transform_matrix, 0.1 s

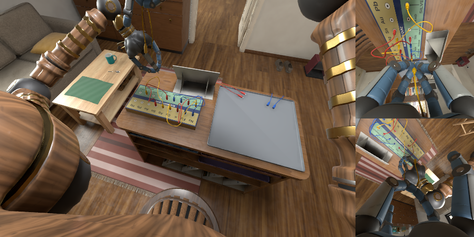R 623 316 518, 0 27 -96, -1 96 27, 0, tips 0 -7 164, 116 0 177, 0 8 164, -116 0 177. L 652 321 249, 7 -50 -86, 74 61 -29, 5, tips 0 12 179, 14 -1 179, 0 -13 179, -12 0 178. Base. Camera 103 28 723, 53 17 -83, 31 -95 0
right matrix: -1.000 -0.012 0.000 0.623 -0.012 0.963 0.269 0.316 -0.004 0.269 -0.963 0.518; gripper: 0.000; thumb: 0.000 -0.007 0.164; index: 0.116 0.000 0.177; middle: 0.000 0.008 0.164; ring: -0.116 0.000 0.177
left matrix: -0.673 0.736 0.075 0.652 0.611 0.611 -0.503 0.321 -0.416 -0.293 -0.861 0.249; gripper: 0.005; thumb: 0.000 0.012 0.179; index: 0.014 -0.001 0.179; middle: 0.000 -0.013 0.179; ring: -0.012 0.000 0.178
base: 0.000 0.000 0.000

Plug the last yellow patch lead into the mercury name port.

right matrix: -1.000 -0.012 -0.002 0.626 -0.011 0.951 0.309 0.305 -0.002 0.309 -0.951 0.491; thumb: 0.000 0.000 0.159; middle: 0.000 -0.002 0.157
left matrix: -0.688 0.724 0.059 0.658 0.631 0.636 -0.445 0.316 -0.359 -0.269 -0.894 0.218; gripper: 0.000; thumb: 0.000 -0.008 0.166; index: -0.015 0.000 0.159; middle: 0.000 0.018 0.158; ring: 0.013 0.000 0.160
